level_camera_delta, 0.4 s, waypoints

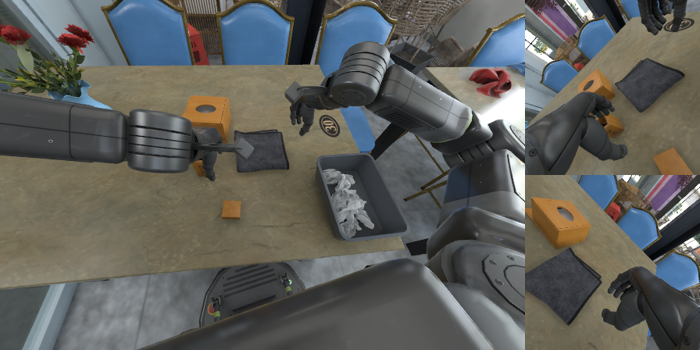R 119 352 375, 0 100 -1, -28 1 96, 30, tips 15 24 124, 21 69 125, 4 69 125, -13 69 122, -28 71 109. L -106 371 255, -1 100 1, -3 1 -100, 68, tips 15 -5 125, 21 -88 126, 4 -88 125, -12 -89 121, -27 -87 110. Base. Camera 498, 4 86 51, 100 -4 0

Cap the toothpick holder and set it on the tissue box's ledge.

R500500500500500500499t500500500i500500500m500500500r500500500l500500500 L544552414499499499499t500500500i500500500m500500500r500500500l499496499 B500500500
